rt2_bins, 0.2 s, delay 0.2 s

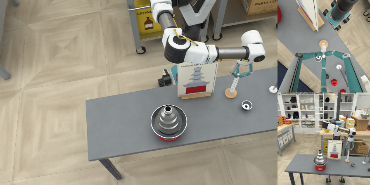R 405 126 221, 0 0 -100, -29 96 0, 7, tips 0 -11 198, 9 5 199, -8 5 199. Base. Camera 1087 -431 1519, -49 1 -87, 21 97 -11

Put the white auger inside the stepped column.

0 128 128 138 128 128 128 255 128 128 128 128 128 128 128 128 128 128 128 128
